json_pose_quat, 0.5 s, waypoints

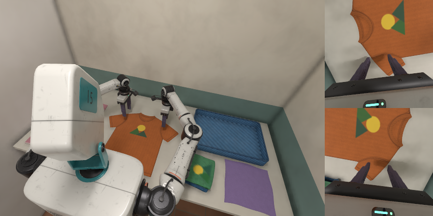R 600 -137 71, 0 0 -100, 100 4 0, 67. L 611 141 70, 0 0 -100, -100 4 0, 67. Base. Camera -123 -249 887, 71 13 -69, 25 -97 7
{"right": {"position": [0.600, -0.137, 0.071], "rotation": [0.002, -0.694, -0.720, 0.001], "gripper": 0.067}, "left": {"position": [0.611, 0.141, 0.070], "rotation": [0.000, -0.693, 0.721, 0.001], "gripper": 0.067}, "base": [0.000, 0.000, 0.000]}

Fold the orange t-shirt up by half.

{"right": {"position": [0.623, -0.121, 0.058], "rotation": [0.000, -0.769, -0.639, 0.000], "gripper": 0.059}, "left": {"position": [0.627, 0.143, 0.057], "rotation": [0.002, -0.768, 0.640, -0.001], "gripper": 0.059}}
